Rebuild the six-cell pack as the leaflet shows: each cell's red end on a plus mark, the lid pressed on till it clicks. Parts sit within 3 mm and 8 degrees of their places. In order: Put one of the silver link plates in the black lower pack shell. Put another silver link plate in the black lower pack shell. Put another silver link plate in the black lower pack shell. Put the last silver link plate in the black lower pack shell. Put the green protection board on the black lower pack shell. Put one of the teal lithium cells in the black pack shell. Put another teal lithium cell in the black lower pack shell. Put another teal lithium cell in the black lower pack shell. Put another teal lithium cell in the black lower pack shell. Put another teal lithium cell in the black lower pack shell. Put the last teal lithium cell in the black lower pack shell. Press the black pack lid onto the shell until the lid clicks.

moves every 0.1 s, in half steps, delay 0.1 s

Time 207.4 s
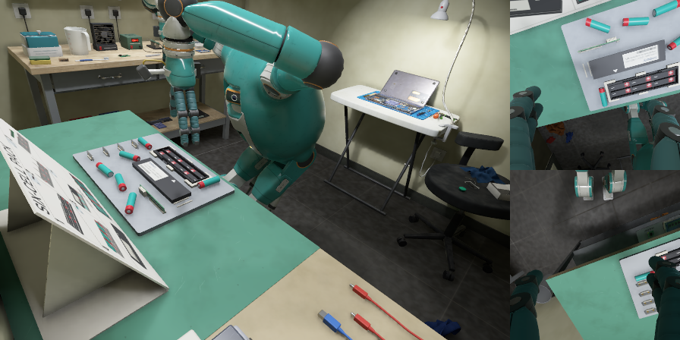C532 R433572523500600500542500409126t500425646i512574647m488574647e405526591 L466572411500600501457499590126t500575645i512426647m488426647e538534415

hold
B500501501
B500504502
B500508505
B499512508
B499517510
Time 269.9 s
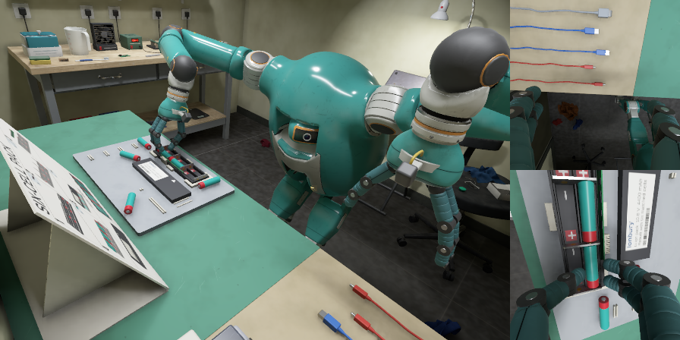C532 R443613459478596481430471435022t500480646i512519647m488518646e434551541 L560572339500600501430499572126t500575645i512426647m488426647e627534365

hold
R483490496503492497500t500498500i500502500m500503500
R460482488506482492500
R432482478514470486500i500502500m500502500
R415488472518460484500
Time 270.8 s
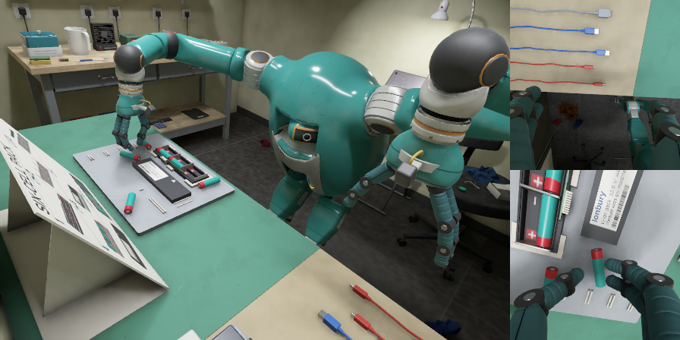C532 R420610452497600494457493410026t500478646i512521647m488521646e431554531 L560572339500600501430500572126t500575645i512426647m488426647e627534365

R487516497503494500500
R496510499
hold
hold
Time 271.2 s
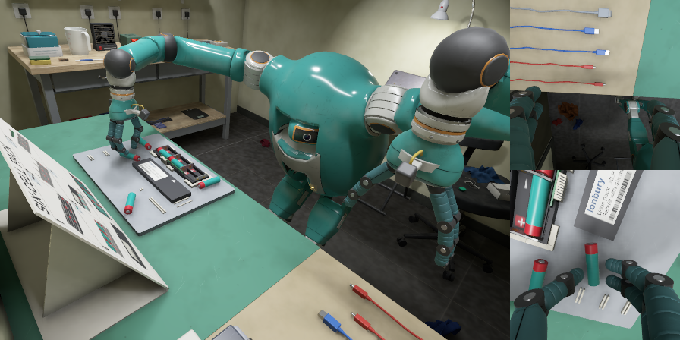C532 R418612451499600496461496408026t500478646i512521647m488521646e431556527 L560572339500600501431499572126t500575645i512426647m488426647e627534365

hold
R500510503499498502500
R502518504
R500522503
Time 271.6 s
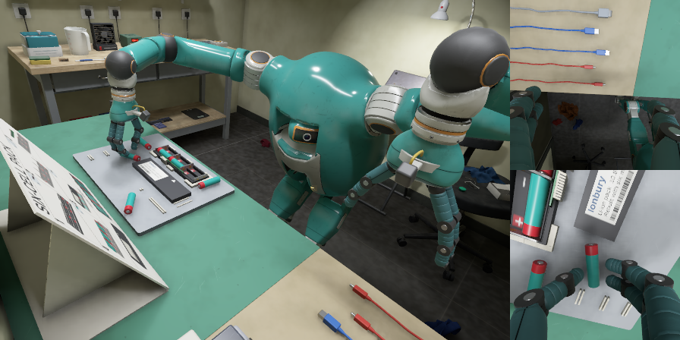C532 R418614452498600496461495408026t500478646i512521647m488521646e431557528 L560572339500600501430499572126t500575645i512426647m488426647e627534365

R500520500t500505500i500496500m500496500
R500516500t500506500i500495500m500495500
R500512500t500506500i500495500
Rt500506500i500495500m500495500
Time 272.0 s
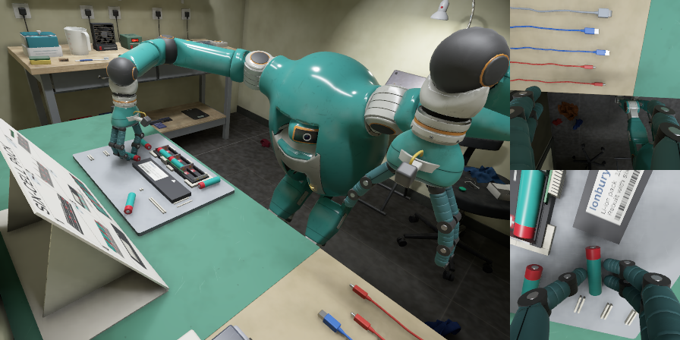C532 R418618452498600496461495408018t500482646i512518647m488518646e431558528 L560572339500600501430499572126t500575645i512426647m488426647e627534365

Rt500501500i500495500m500495500
Rt500502499i500499500m500499500
Rt500505498i500497499m500498499
Rt500509496i500495498m500496498
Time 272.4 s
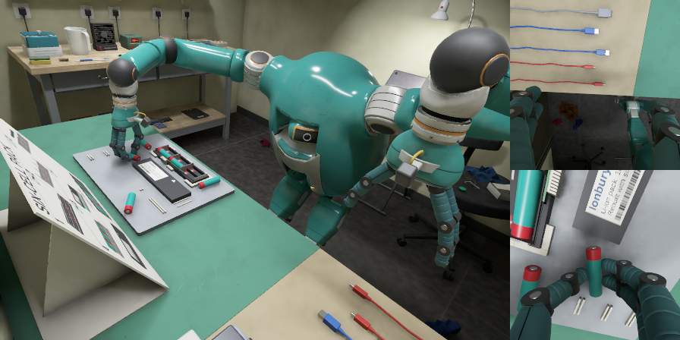C532 R418618452498600495461495408015t500483646i512516647m488516647e431558528 L560572339500600501430499572126t500575645i512426647m488426647e627534365

Rt500510496i500493497m500494497
R500498500
R500490500i500492497m500493498
R501478498500496500500e501482498
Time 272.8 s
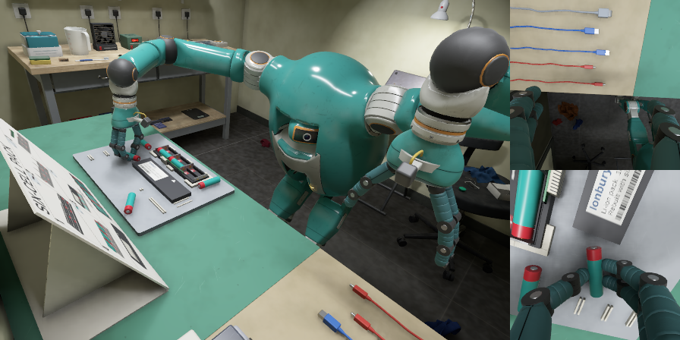C532 R418617452498600496461495408013t500485645i512515647m488515646e431558528 L560572339500600501430499572126t500575645i512426647m488426647e627534365

R508466496502484501500e501482496
R519460492503470500500e500484490
R536470488507446498500
R546482481508424499500
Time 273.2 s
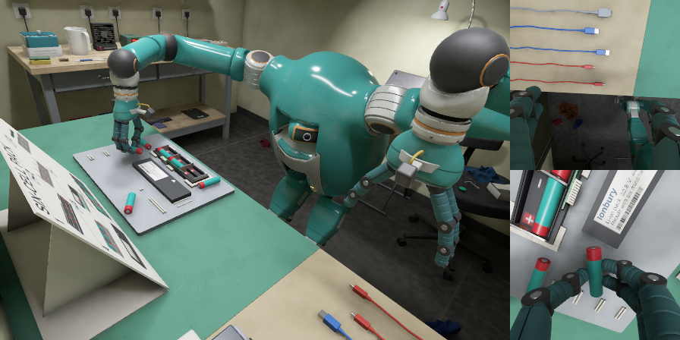C532 R421611451499600497477496403013t500485645i512515647m488515647e431555527 L560572339500600501430499572126t500575645i512426647m488426647e627534365

R557496477510408500500
R563496474509398502500
R566498476510396503500
R566500476509394505500e500498456
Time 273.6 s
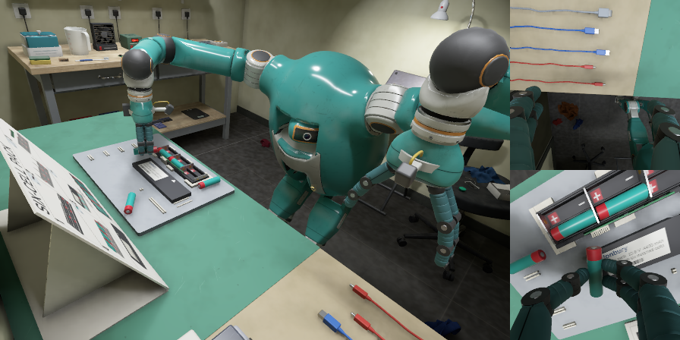C532 R434609446498600503546504411013t500485645i512515647m488515647e430556520 L560572339500600501430500572126t500575645i512426647m488426647e627534365

R567500475506394508500
R566500476505396509500
R566500476504396511500
R566500476502396510500
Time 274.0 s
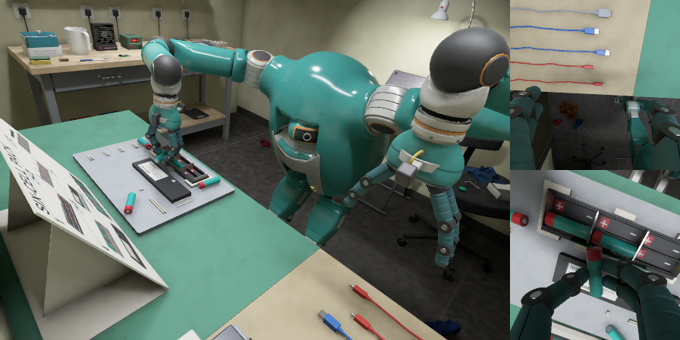C532 R448609441488599503595512470013t500485645i512515647m488515647e430556510 L560572339500600501430499572126t500575645i512426647m488426647e627534365

R567500478500394510500e504498470
R563500480497398510500e502496481
R552500483496414507500e502500488
R543500486496432505500
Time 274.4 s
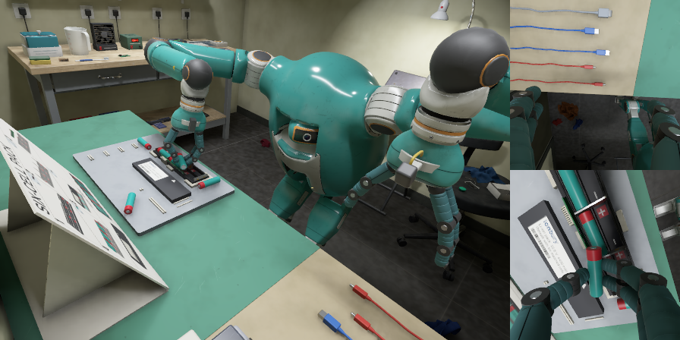C532 R461609436482598491588520543013t500485645i512515647m488515647e431556504 L560572339500600501430499572126t500575645i512426647m488426647e627534365

R529508490497454503500
R517512496499474502500
R507510498499488502500
R501508498
